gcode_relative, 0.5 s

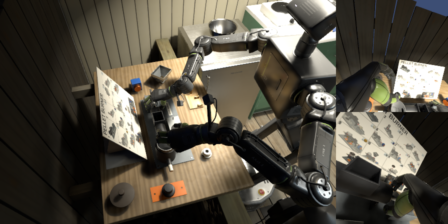R 623 -110 66, 30 -4 -95, 94 -14 31, 48, tips 15 15 124, 24 78 125, 6 79 125, -10 40 66, -21 39 59. L 591 227 339, 28 -71 -64, -93 -37 0, 46, tips 15 -16 124, 23 -77 126, 6 -78 125, -10 -40 66, -22 -39 60. Base. Camera 651 668 970, -8 -63 -77, -99 14 0

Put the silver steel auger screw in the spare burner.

T1 G91 G1 X-1.0 Y-0.9 Z1.4 A0.4 B6.8 C5.2 S48.6
T2 G91 G1 X0.0 Y0.0 Z0.0 A0.0 B0.0 C0.0 S46.4
